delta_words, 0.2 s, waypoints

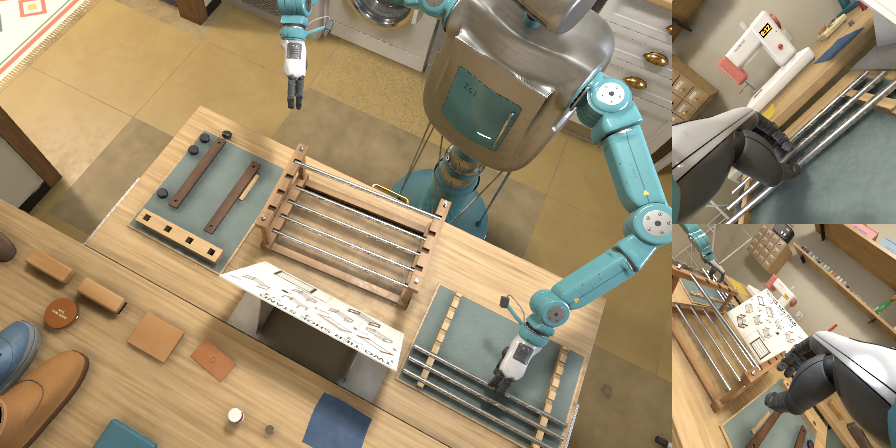R -47 988 820, -2 96 -29, -5 -29 -95, 37, tips 15 21 125, 21 73 126, 4 73 126. L 450 1207 172, -12 96 -24, 45 27 85, 20, tips 15 -29 124, 22 -64 126, 4 -64 125. Base. Camera 1271, 5 90 43, 100 -5 0

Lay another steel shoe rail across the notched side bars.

R right 0 open 1t500500500i500501500 L down 3 tipaway 0 open 1t500500500i500500500m500501501 B500500500
